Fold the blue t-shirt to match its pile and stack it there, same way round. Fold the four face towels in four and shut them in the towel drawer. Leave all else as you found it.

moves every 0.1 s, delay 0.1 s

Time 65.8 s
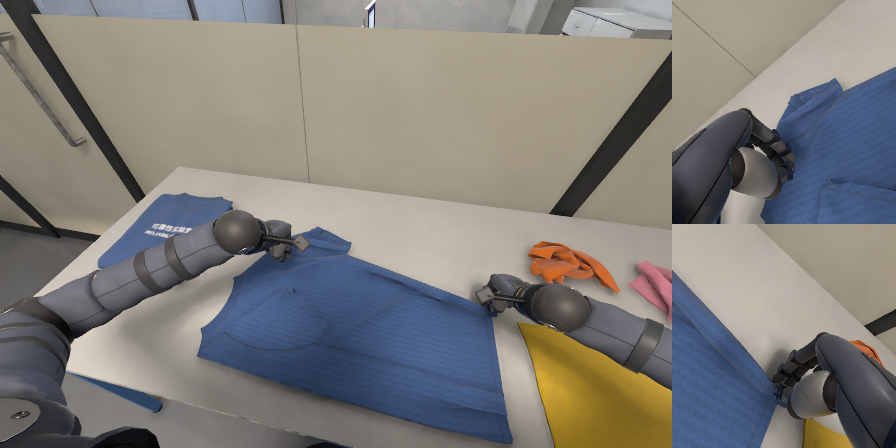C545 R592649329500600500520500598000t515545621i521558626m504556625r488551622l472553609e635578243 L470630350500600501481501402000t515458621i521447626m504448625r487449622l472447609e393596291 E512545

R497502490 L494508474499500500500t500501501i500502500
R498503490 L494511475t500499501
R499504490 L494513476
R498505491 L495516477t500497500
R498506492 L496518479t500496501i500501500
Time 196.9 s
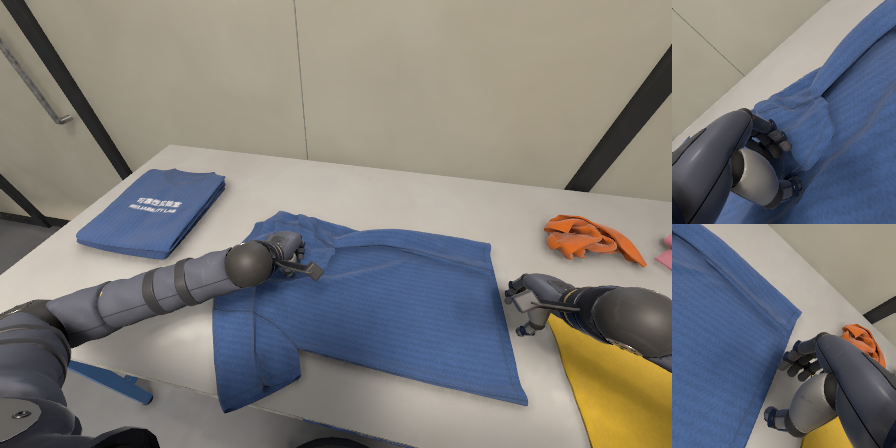C545 R588622311500600500520500598047t515516624i521578625m504578625r488579621l472581610e640565229 L477633348504599517481517403034t515478625i521429626m504429625r487428622l473426609e394598291 E512545

Lt500503500i500497500m500497500r500497500l500497500
hold
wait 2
L499497499t500501500i500499500l500499500
L498492498
L498488498499500501500t500501500i500499500m500499500r500499500l500499500
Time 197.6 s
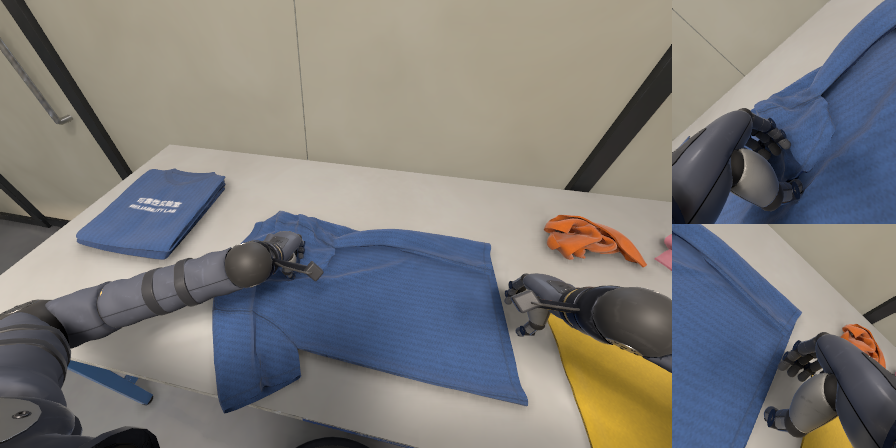C545 R588622311500600500520500598047t515516624i521578625m504578625r488579621l472581610e640565229 L477632348504599516481517403040t515481625i521426626m504426625r487425622l473423609e393597291 E512545

L498487497t500501500l500499500
L497488497498500500500t500502500i500499500m500498500r500498500l500498500e497491504
L497487498m500499500l500499500
L496487498498500500500t500502500i500498500m500498500r500498500l500498500
L494488498497500501500l500499500
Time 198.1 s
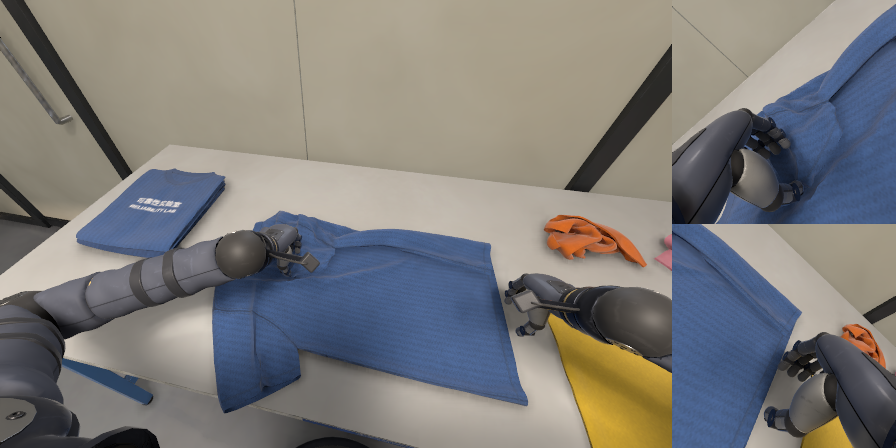C545 R588622311500600500520500598047t515516624i521578625m504578625r488579621l472581610e640565229 L476625347503599514481515403043t515482624i521424626m504424625r487423622l472421609e392594293 E512545

L492489498497500501500t500502500i500498500m500498500r500498500l500498500
L492490498497500501500
L493491498497500500500
hold
L499499499
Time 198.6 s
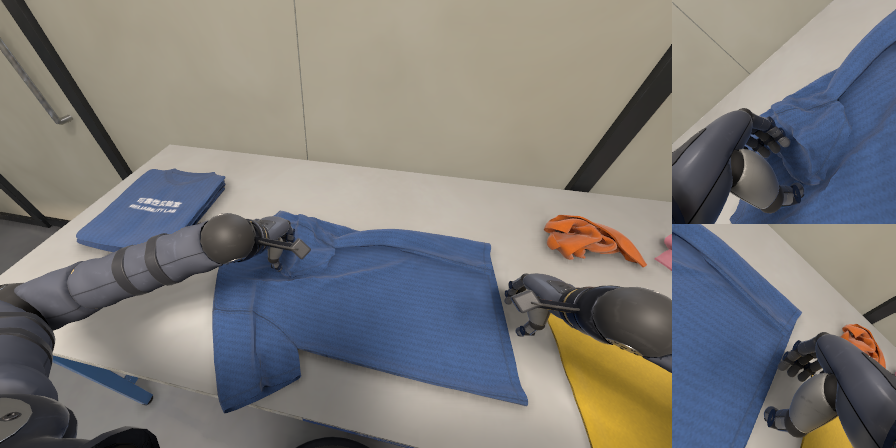C545 R588622311500600500520500598047t515516624i521578625m504578625r488579621l472581610e640565229 L472620345502600509481509402048t515484624i521422626m504422625r487421622l472419609e390590293 E512545

hold
hold
B498500500
B490500500
B477500500
B464500500
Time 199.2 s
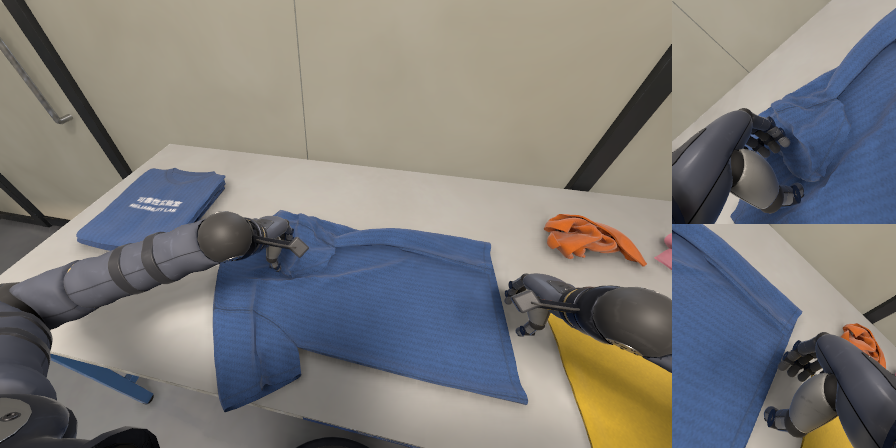C545 R588623311500600500520500598047t515516624i521578625m504578625r488579621l472581610e639565228 L471620345502600508481508402048t515485624i521422626m504422625r487421622l472419609e389589292 E512545

B453500500
B445500500
B440500500
B439500500
B441500500
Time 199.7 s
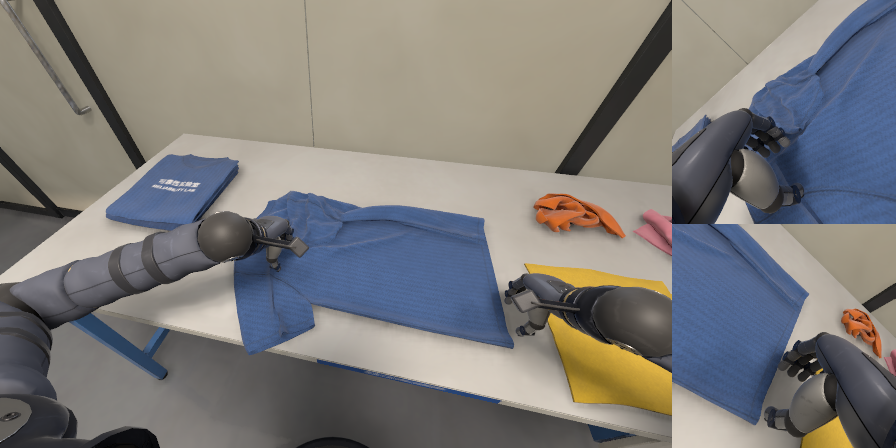C545 R588622311500600500520500598047t515516624i521578625m504578625r488579621l472581610e640565229 L472619345502600508481509402048t515485624i521422626m504422625r487421622l472419609e389589293 E512545

B446500500
B454500500
L500501502 B465500500
B478500500
B491500500
